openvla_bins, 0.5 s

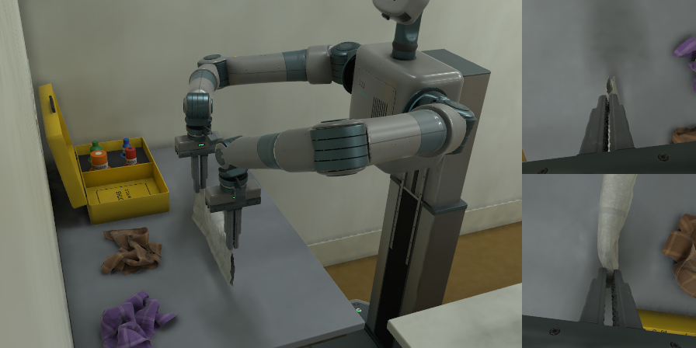R -180 39 1693, -4 87 50, -93 15 -34, 9. L -73 175 1464, -4 87 49, -93 15 -34, 4. Base. Camera 1045, 4 -87 -49

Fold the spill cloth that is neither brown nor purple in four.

146 159 155 128 128 128 13 146 158 155 128 128 128 7 128 128 128
